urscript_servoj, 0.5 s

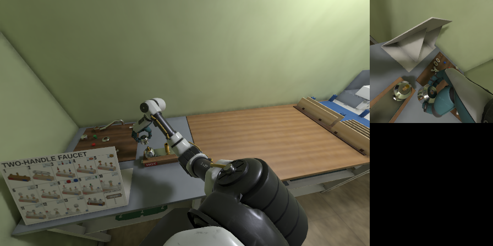R joints 34 19 90 51 -100 -48, 538 -256 145, 1 0 -100, 49 87 1, 44, tips 15 17 124, 24 76 126, 7 76 125, -10 41 57, -21 40 52. Torso joints 440. Base. Head -48 42. Camera 49 -66 689, 50 -55 -67, -74 -67 0
servoj([0.5859, 0.3285, 1.5629, 0.8866, -1.7480, -0.8459])
rq_move(139)
set_thumb([0.015, 0.017, 0.124])
set_index([0.024, 0.076, 0.126])
set_middle([0.007, 0.076, 0.125])
set_ring([-0.010, 0.041, 0.057])
set_little([-0.021, 0.040, 0.052])
set_torso([0.440])
set_base([0.000, 0.000, 0.0000])
set_head([-0.8372, 0.7331])

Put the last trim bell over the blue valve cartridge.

servoj([0.4135, 0.8056, 1.7602, 1.5243, -1.8567, -1.0584])
rq_move(178)
set_thumb([0.015, 0.025, 0.123])
set_index([0.023, 0.072, 0.125])
set_middle([0.007, 0.072, 0.124])
set_ring([-0.011, 0.043, 0.057])
set_little([-0.021, 0.042, 0.051])
set_base([0.000, 0.000, -0.0004])
set_head([-0.8346, 0.7330])
